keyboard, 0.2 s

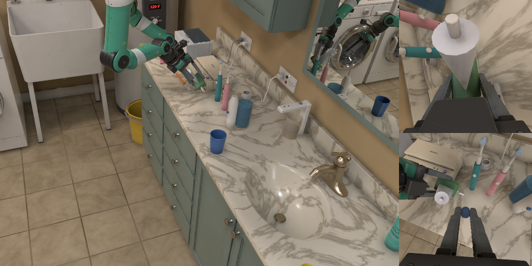R 18 895 1524, 50 76 41, 63 0 -78, 17. L 61 991 1652, 64 75 -14, -77 62 -15, 50. Base. Camera 1070, 4 62 78, 100 -7 0

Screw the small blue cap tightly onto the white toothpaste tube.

R> a13 r9 w17 i1 q4 l2 x17 L> x10
